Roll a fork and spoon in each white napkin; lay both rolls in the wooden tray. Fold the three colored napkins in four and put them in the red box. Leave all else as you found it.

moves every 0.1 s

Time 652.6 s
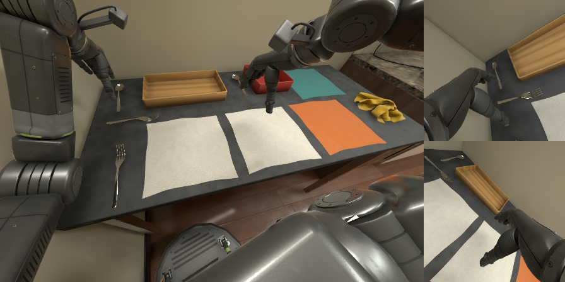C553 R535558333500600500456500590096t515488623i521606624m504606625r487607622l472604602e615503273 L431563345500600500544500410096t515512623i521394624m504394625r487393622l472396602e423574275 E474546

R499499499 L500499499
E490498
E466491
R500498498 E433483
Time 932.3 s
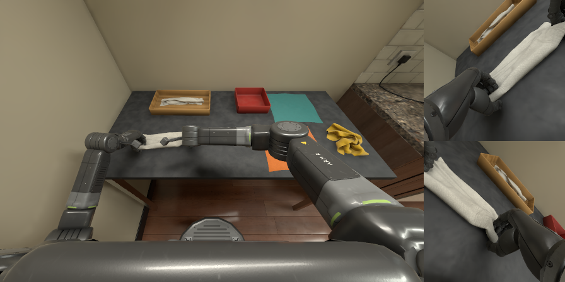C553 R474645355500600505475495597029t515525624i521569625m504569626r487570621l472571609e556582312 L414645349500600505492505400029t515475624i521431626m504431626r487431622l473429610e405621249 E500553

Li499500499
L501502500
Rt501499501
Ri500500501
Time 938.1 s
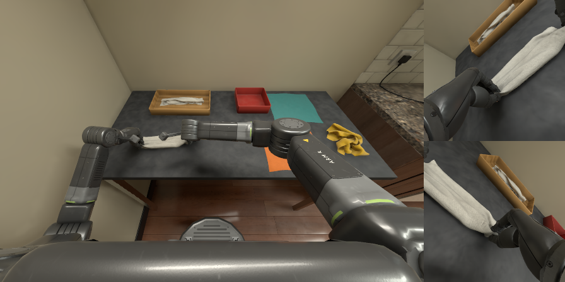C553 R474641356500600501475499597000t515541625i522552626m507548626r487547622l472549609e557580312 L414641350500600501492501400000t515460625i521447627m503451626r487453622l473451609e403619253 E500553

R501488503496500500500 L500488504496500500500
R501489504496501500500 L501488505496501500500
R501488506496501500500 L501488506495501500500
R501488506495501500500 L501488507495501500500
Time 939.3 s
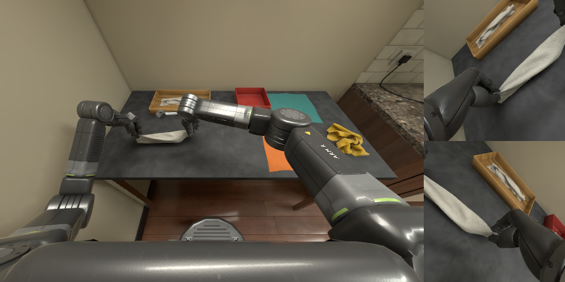C553 R474630361500599485478515596000t515541625i522552626m507549626r487547622l472549609e553573314 L414630356501599485489485402000t515460625i521446627m503451626r487453622l473451609e402611269 E500553

R501492501498500500500 L501492503498500501500
R501492501 L501492502498500501500
R502494500499501501500
hold
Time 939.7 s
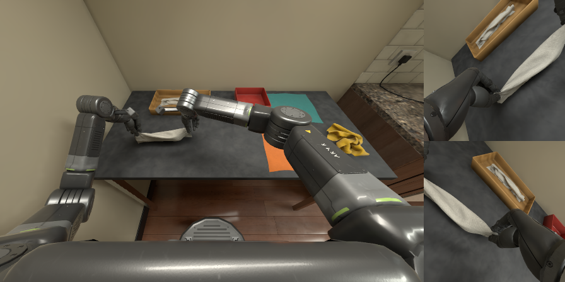C553 R474627362500599483478517596000t515541625i522552626m507549626r487547622l472549609e553572314 L414627357500599483489483402000t515459625i521446627m503451626r487453622l473451609e402609272 E500553

hold
hold
hold
hold
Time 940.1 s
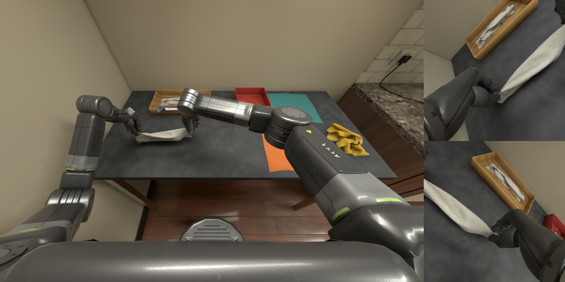C553 R474627362500598483479517596000t515541625i522552626m507549626r487547622l472549609e553572314 L414628357500599483489483402000t515459625i521446627m503451626r487453622l473451609e402609272 E500553

R503494500499500500500e499494502 L503493501499501500500
R505489501 L505489502498501500500
R507485503498500500500 L507485504498501499500
R508485503498500500500 L508485504498501499500
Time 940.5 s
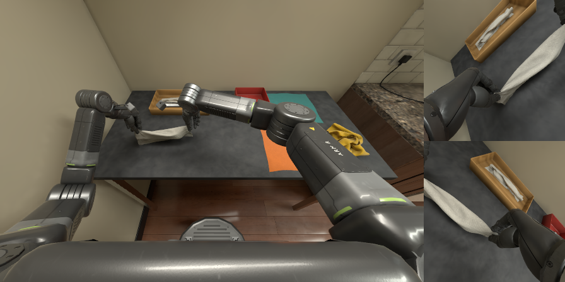C553 R475624362500598481479519596000t515541625i522552626m507549626r487547622l472549609e554569315 L416624358500598481487481403000t515459625i521446627m503451626r487453622l473451609e403607275 E500553

R509484503498501500500 L508484505498501500500
R510484502497501500500 L510484504497501500500
R512484502497501499500 L512484504497501500500
R514485502497501499500 L513484504497502500500
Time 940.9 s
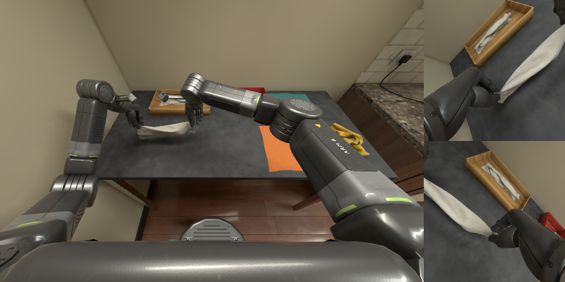C553 R479618364500597477480522595000t515541625i522552626m507549626r487547622l472549609e556566315 L420618360500597477486477404000t515459625i521446627m503451626r487453622l473451609e404604281 E500553

R515486500 L514485504
R516486499 L516486503499501500500
R518487499499501500500 L518488503
R519488499 L519488503
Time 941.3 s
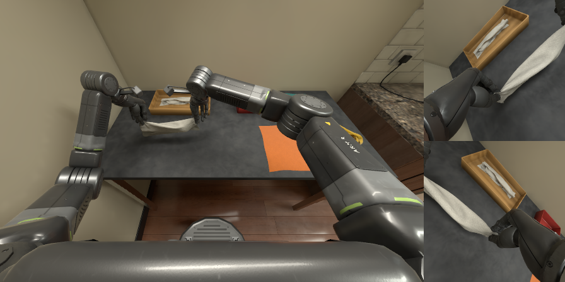C553 R485613364500597476481524595000t515541625i522552626m507549626r487547622l472549609e560564316 L425613362500597475485476404000t515459625i521446627m503451626r487453622l473451609e407602286 E500553

R520489499 L520489502499501500500
R520490499499500500500 L521489502
R520492499e517494499 L520491502
R520493499 L519493501
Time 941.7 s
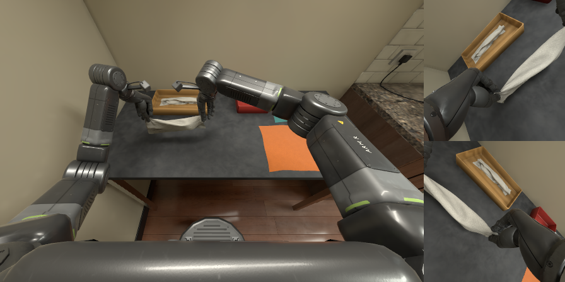C553 R493610364500597475481525595000t515541625i522552626m507549626r487547622l472549609e567563316 L433610363500597475484475405000t515459625i521446627m503451626r487453622l473451609e411600290 E500553

R518494499 L518494500500500499500
R517495499 L517495500
R517496499499501500500 L517496500
R516497499 L515497499
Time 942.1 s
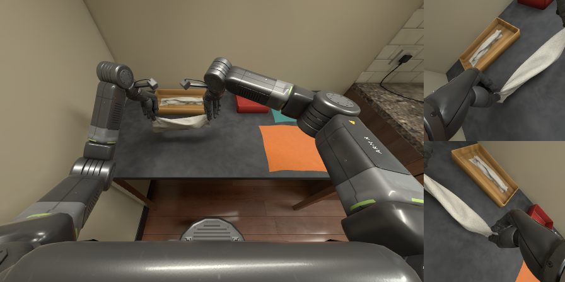C553 R499608364500597474482526595000t515541625i522552626m507549626r487547622l472549609e573562315 L439609363501597475484475405000t515459625i521446627m503451626r487453622l473451609e414600292 E500553

R511498499 L510498499
L505498499
hold
hold
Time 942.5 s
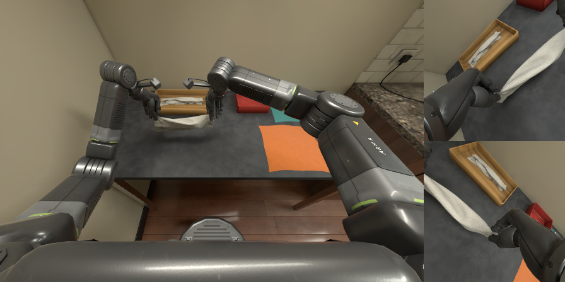C553 R501608364500596474482526595000t515541625i522552626m507549626r487547622l472549609e575562314 L441608363500597475484475405000t515459625i521446627m503451626r487453622l473451609e415600293 E500553

hold
hold
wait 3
B501501500
B508504500
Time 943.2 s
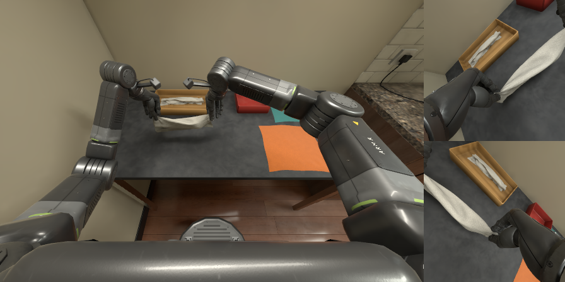C553 R501608364500596474482526595000t515541625i522552626m507549626r487547622l472549609e575562315 L441608363501597475484475405000t515459625i521446627m503451626r487453622l473451609e415600293 E500553

B520508500
R499500502500500500500 L499501502499501500500 B533513501
B542518501
L498502505499500500500 B548521501
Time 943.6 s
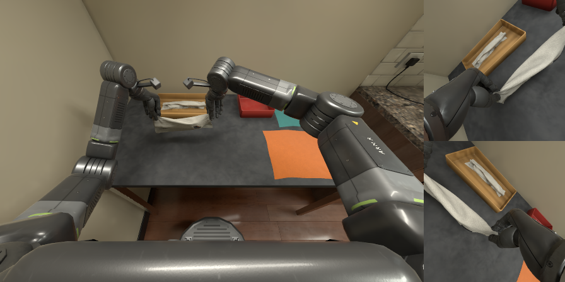C553 R500608365500597474482525595000t515541625i522552626m507549626r487547622l472549609e574562316 L440608364500597474483475405000t515459625i521446627m503451626r487453622l473451609e415600295 E500553

B550522500
B549521500
B543519500
B536516501
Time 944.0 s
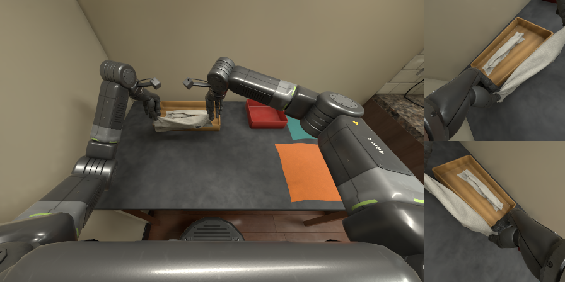C553 R501609363500596474482526595000t515541625i522552626m507549626r487547622l472549609e575562313 L441609363500597474483474405000t515459625i521446627m503451626r487453622l473451609e416600292 E500553

B525511501
B513505500
hold
hold
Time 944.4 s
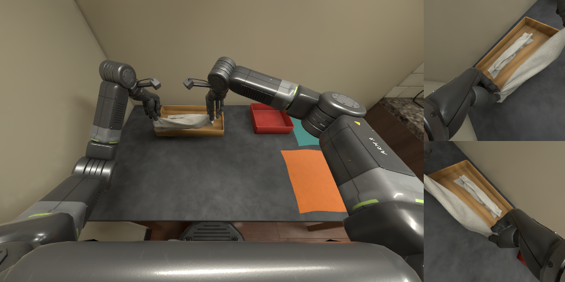C553 R501608362500596474482526595000t515541625i522552626m507549626r487547622l472549609e577561312 L441609362500596474483474405000t515459625i521446627m503451626r487453622l473451609e416600291 E500553

L502498498
hold
hold
hold
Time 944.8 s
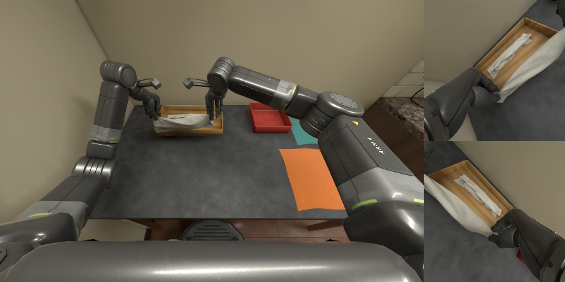C553 R500608364500597474482526595000t515541625i522552626m507549626r487547622l472549609e575562315 L441608364500597474483474405000t515459625i521446627m503451626r487453622l473451609e415600293 E500553

hold
hold
hold
hold
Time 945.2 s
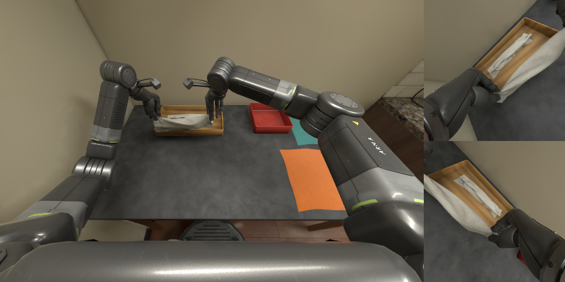C553 R501608364500597474482526595000t515541625i522552626m507549626r487547622l472549609e575562314 L441608363500597474483475405000t515459625i521446627m503451626r487453622l473451609e415600293 E500553

hold
hold
hold
hold
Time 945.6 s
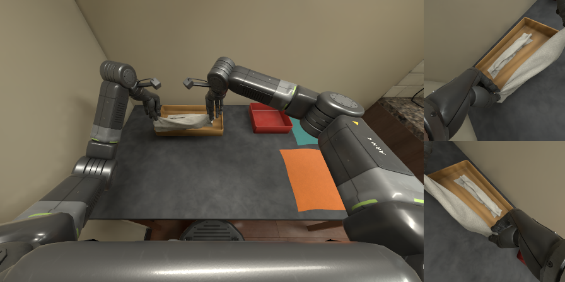C553 R501608364500597474482526595000t515541625i522552626m507549626r487547622l472549609e575562314 L441608363500597474483474405000t515459625i521446627m503451626r487453622l473451609e415600293 E500553

hold
hold
hold
R501499503 L501499503
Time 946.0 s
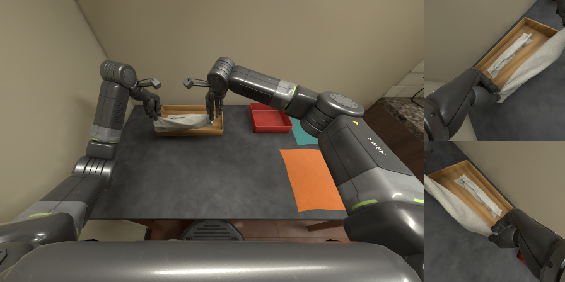C553 R501608364500597474482526595000t515541625i522552626m507549626r487547622l472549609e575562314 L441608363500597474483474405000t515459625i521446627m503451626r487453622l473451609e415600293 E500553

R501499507 L502499508
R501499510 L502499510
R501499511 L502499510
R501500510 L502499510
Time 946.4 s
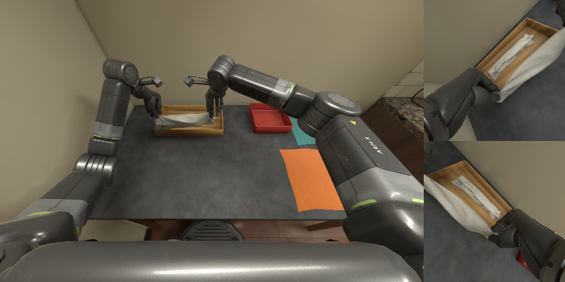C553 R501608367500596474482526595000t515541625i522552626m507549626r487547622l472549609e573562315 L441609367500597474483474405000t515459625i521446627m503451626r487453622l473451609e417598295 E500553

R502500510 L502500510
R502501510 L501500510
R502501510 L502500511
R501502510 L502501511
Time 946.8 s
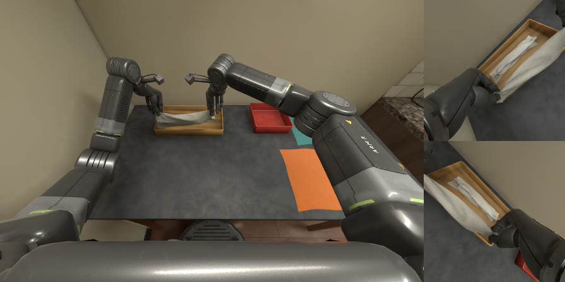C553 R501609371500596474482526595000t515541625i522552626m507549626r487547622l472549609e570562315 L441609371500597474483474405000t515459625i521446627m503451626r487453622l473451609e418596297 E500553

R501502510 L502503510
R501504510 L501504510
R502505510 L502505509
R502509509 L502508509
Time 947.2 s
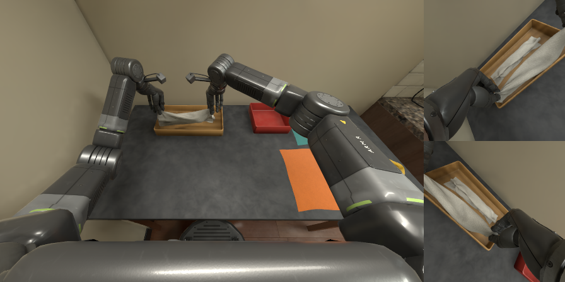C553 R501611376500596474482526595000t515541625i522552626m507549626r487547622l472549609e567562315 L442611376500597474483474405000t515459625i521446627m503451626r487453622l473451609e420594299 E500553

R502512508 L502511508
R501514506 L502514507
R501515505501500500500 L502515505501500500500
R501516503 L501516503
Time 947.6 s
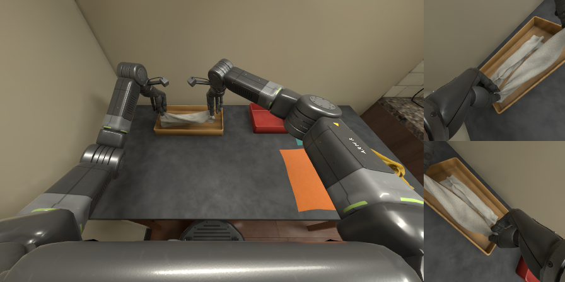C553 R501616379500596474482526595000t515541625i522552626m507549626r487547622l472549609e565565315 L442616379500597474483474405000t515459625i521446627m503451626r487453622l473451609e422595299 E500553

R501516502502500500500 L500516501
R501515501 L500516501502500500500
R501514501502501500500 L501514501
R501513503502501500500 L501512503503500500500
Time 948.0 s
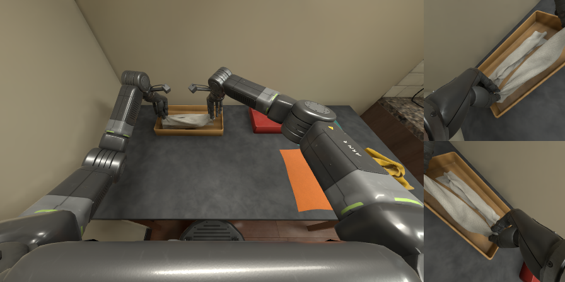C553 R501623381500597476482524595000t515541625i522552626m507549626r487547622l472549609e564568315 L442624380500597476483476404000t515459625i521446627m503451626r487453622l473451609e422597297 E500553

R501512505503500500500 L501511505
R501510507503500500500 L501511507503500501500
R501509509503500500500 L501509509503500501500
R501508509503500500500 L501508509503500500500
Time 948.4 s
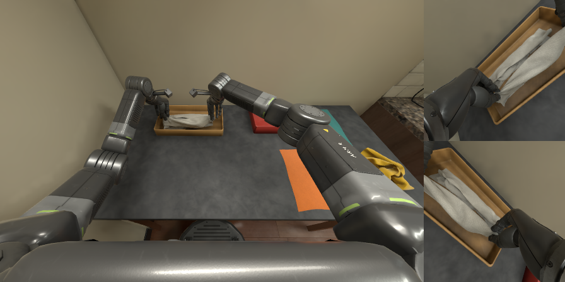C553 R501628384501598479483521596000t515541625i522552626m507549626r487547622l472549609e562570314 L442628383500598479483479404000t515459625i521446627m503451626r487453622l473451609e423598297 E500553

R501507508503500501500 L501507508503500500500
R501507507504500501500 L501506507504500500500
R501506506504500500500 L501506507504500500500
R501505506503500500500e494499500 L500505507503500500500
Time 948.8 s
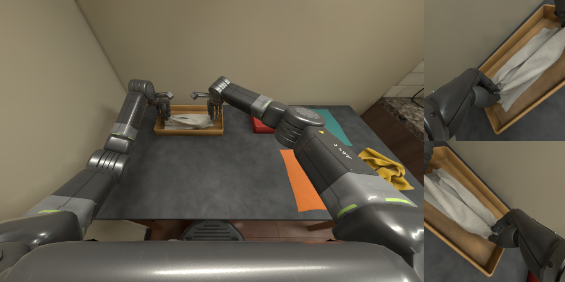C553 R501632387500599484482516597000t515541625i522552626m507549626r487547622l472549609e560572314 L442632387500599484483484403000t515459625i521446627m503451626r487453622l473451609e424599297 E500553

R501504507503500500500 L500504506503500500500
R501503507503500500500 L501503506503500500500
R501504506503500500500 L501504506503500500500
R501502503
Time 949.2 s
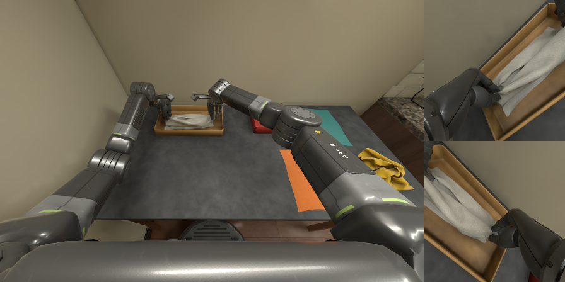C553 R501634390500599487482513598000t515541625i522552626m507549626r487547622l472549609e558572314 L442634390500599487483487402000t515459625i521446627m503451626r487453622l473451609e425599298 E500553

hold
hold
hold
R501501498503500500500 L501502498503500500500
R501504497506500500500 L501505497505500500500
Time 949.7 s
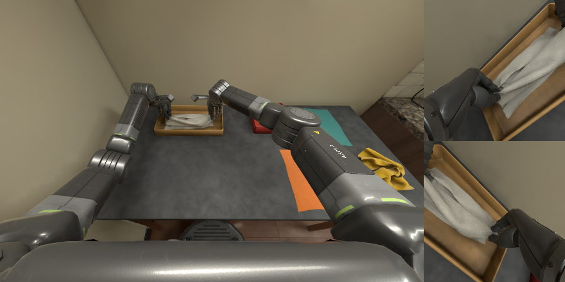C553 R501634391500599489482511598000t515541625i522552626m507549626r487547622l472549609e559573314 L442635391500599489483489402000t515459625i521446627m503451626r487453622l473451609e425599297 E500553

R501507495508500500500 L501507495507500500500
R501507494508500500500 L500507494509500500500
R500508492509500500500 L500507492510500500500
R501508491511500500500 L501507491511500500500
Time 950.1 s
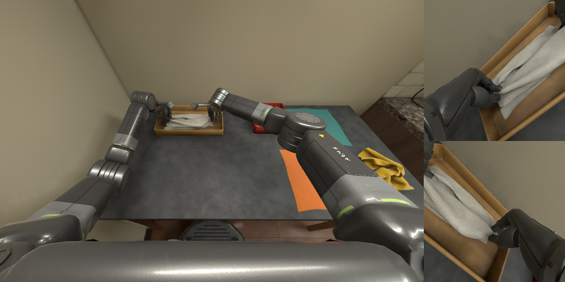C553 R501638390500600500482500598000t515541625i522552626m507549626r487547622l472549609e564576313 L442638389500600500483500401000t515459625i521446627m503451626r487453622l473451609e422606291 E500553

R500507490511500500500 L502507490511500500500
R500507489511500500500 L502507489511500500500
R500505489510500500500 L501505489510500500500
R500505489509500500500 L501504490509500500500
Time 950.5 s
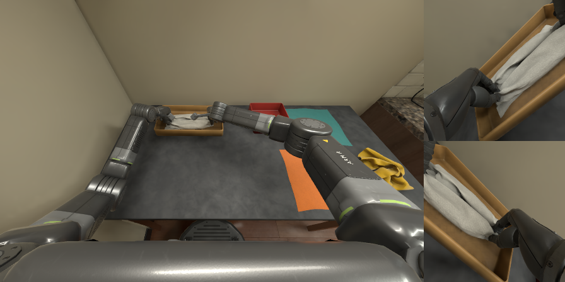C553 R501641387501599515482486597000t515541625i522552626m507549626r487547622l472549609e569580311 L442641386500599515483515403000t515459625i521446627m503451626r487453622l473451609e420613282 E500553

R500503491508500501500 L501504491508500500500
R500503492507500501500e506505497 L502503492507500500500
R500502494505500500500 L501501494505500500500
hold
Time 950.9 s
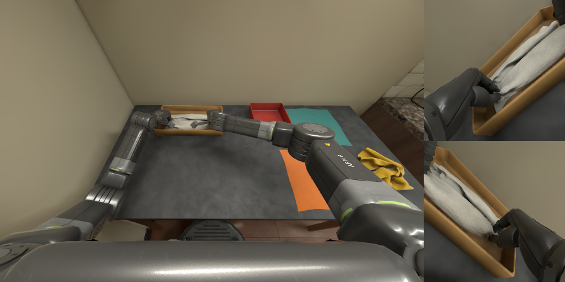C553 R501642384500597524482476596000t515541625i522552626m507549626r487547622l472549609e572582310 L443642384500597524483524404000t515459625i521446627m503451626r487453622l473451609e419617275 E500553

hold
hold
Lt504464481
R501498499t503526487i498485493m498495496r500504501l499504500 Lt503474487i498516493m501504496r500495500l499496501
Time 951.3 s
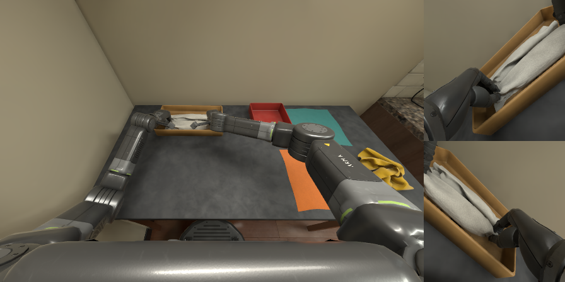C553 R501642384500597524482476595000t515541625i522552626m507549626r487547622l472549609e572582310 L443642384500597525483524404000t515459625i521446627m503451626r487453622l473451609e419617275 E500553

Rt501505496i499502499m498506498r500511501l499510501 Lt501495496i500499499m501493499r499486501l500492501
Rt500490499i499510499m499511499r500515501l500515500 Lt500510499i501491498m501487500r500486501l499486501
Rt500486500i499513499m499514500r501510499l501513500 Lt500514501i501490499m501486501r501492499l500485500
Rt500485501i498511499m499512501r500508499l501507499 Lt499515501i500490499m500489500r501493499l500491499
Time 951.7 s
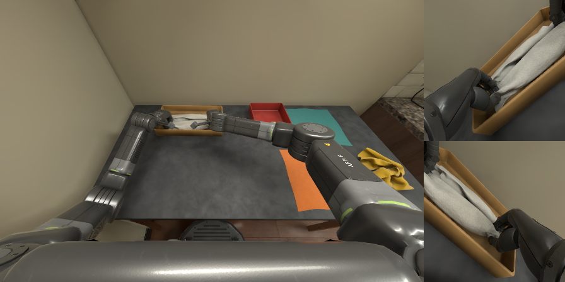C553 R501642384500597524482476595011t515534624i522561625m505559624r488561622l472564610e572582310 L443642384500597524483524404012t515466624i521439625m504439625r487440622l472437610e419617275 E500553

Rt500494501i499505500m499506501l501504500 Lt500506501i500496500m500496500l501495499
Ri499500500 Lt500501500
Rt500501500l500501500 Li500501500l500499500
Lt500499500
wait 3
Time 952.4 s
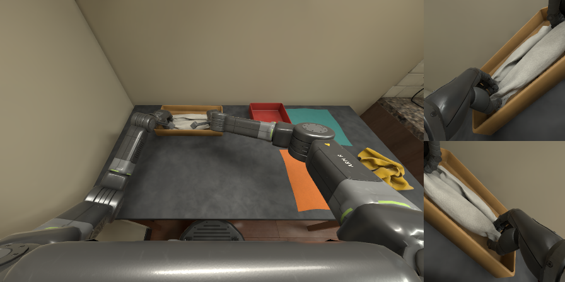C553 R501642384500597524482476595022t515529624i521565625m504565625r487565622l472567609e572582310 L443642384500597524483524404021t515471624i521435625m504435625r488435622l472433609e419617275 E500553

hold
R501492499499500500500 L501491499499500501500
R501484498498500500500 L501483499498500501500
R501478498497500500500 L501477498497500500500
R500477496496500500500 L501476496496500500500
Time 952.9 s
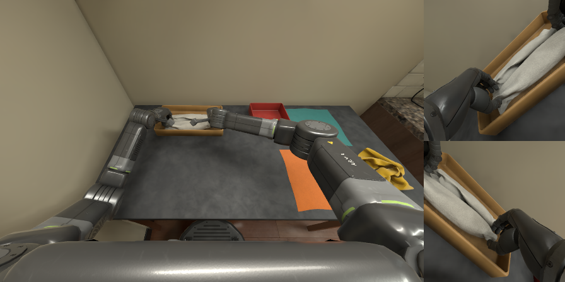C553 R501638384500598522482478596022t515529624i521565625m504565625r487565622l472567609e573580310 L443638384500598522483522404021t515471624i521435625m504435625r488435622l472433609e418616277 E500553

R501473494496500500500 L500472494496500500500
R501470490496500500500 L501469491496500500500
R502469487495500500500e508482504 L501470488495500500500
R503470485495500500500e510481503 L501470485495500500500
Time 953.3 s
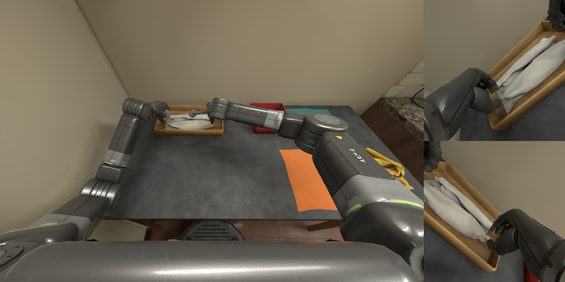C553 R501627381500599516482484597022t515529624i521565625m504565625r487565622l472567609e576574312 L443627381500599516483516403021t515471624i521435625m504435625r488435622l472433609e416613280 E500553

R504473482496500500500 L501473482495500500500
R504477480496500500500 L502476480
R504481479 L503480479497500500500
R505483480497500500500 L503484479497500500500
